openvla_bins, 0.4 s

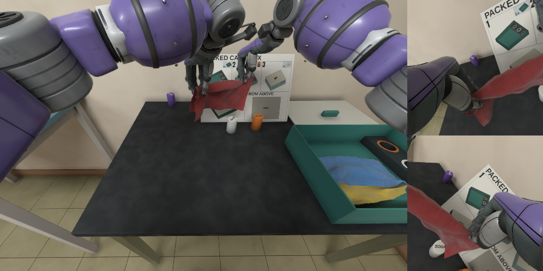R 146 -203 531, 0 74 68, -48 -59 65, 0, tips 15 40 123, 20 53 125, 4 51 124, -12 48 122. L -6 -146 469, 0 74 68, 48 59 -65, 0, tips 14 -35 125, 19 -49 125, 3 -49 126, -13 -48 121. Base. Head 0 42. Camera 442, 0 -74 -67

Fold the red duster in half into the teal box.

128 128 128 128 128 128 0 128 128 128 128 128 128 128 128 128 128 128 128 128 128 128 128 128 128 0 128 128 128 128 128 128 128 128 128 128 128 128 133 119 116 128 128
